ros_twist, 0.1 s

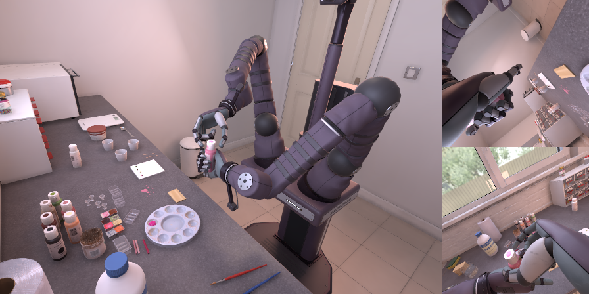R 513 -20 249, 49 72 -50, 83 -56 0, 26, tips 15 12 139, 15 71 140, 7 35 79, -9 33 69, -22 32 62. L 571 -71 163, 65 -75 -8, 76 64 13, 0, tips 73 -108 89, 21 -29 65, 5 -25 56, -11 -23 53, -26 -27 67. Camera 910 514 594, -56 -68 -47, -79 61 5

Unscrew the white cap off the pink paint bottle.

right_twist: {linear: {x: -0.001, y: -0.006, z: 0.023}, angular: {x: -0.05, y: 0.13, z: -0.13}}
right_gripper: {position: 0.026}
right_thumb: {thumb_x: 0.000, thumb_y: 0.000, thumb_z: 0.000}
right_index: {index_x: 0.000, index_y: 0.000, index_z: 0.000}
right_middle: {middle_x: 0.000, middle_y: 0.000, middle_z: 0.000}
right_ring: {ring_x: 0.000, ring_y: 0.000, ring_z: 0.000}
right_little: {little_x: 0.000, little_y: 0.000, little_z: 0.000}
left_twist: {linear: {x: 0.000, y: 0.000, z: 0.000}, angular: {x: 0.00, y: 0.00, z: 0.00}}
left_gripper: {position: 0.000}
left_thumb: {thumb_x: 0.000, thumb_y: 0.000, thumb_z: 0.000}
left_index: {index_x: 0.000, index_y: 0.000, index_z: 0.000}
left_middle: {middle_x: 0.000, middle_y: 0.000, middle_z: 0.000}
left_ring: {ring_x: 0.000, ring_y: 0.000, ring_z: 0.000}
left_little: {little_x: 0.000, little_y: 0.000, little_z: 0.000}
